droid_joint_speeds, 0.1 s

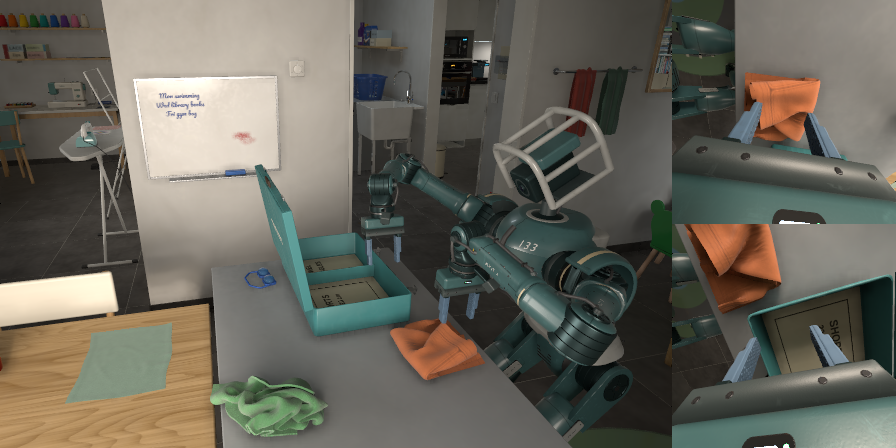R joints 124 45 -104 105 -59 85 -31, 419 -152 972, 0 18 -98, 100 -2 0, 70. L joints 104 43 -78 123 111 -97 -7, 337 122 943, -1 -9 -100, 100 0 -1, 60. Torso joints 245. Base. Camera 861 991 1550, -24 -90 -36, -97 26 0

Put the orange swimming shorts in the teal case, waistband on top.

[-0.12, -0.30, 0.05, 0.00, 0.02, -0.16, 0.24, 0.37, -0.13, 0.06, 0.00, -0.13, -0.05, 0.09, -0.16, 0.40, 0.000, 0.000, 0.000, 0.00]
